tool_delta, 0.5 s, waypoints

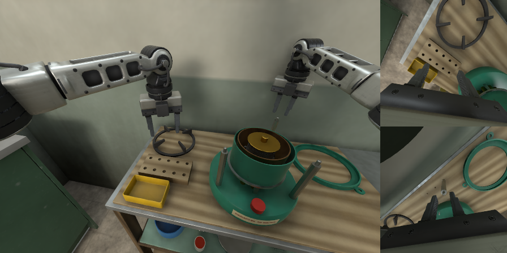R 352 269 490, 0 100 0, 80 0 -60, 30. L -82 277 372, 0 100 0, 97 0 23, 68. Base. Camera 460, 0 58 82, 100 0 0

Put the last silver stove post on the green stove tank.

R498500562500500500500 L500500500500500500501 B500500500
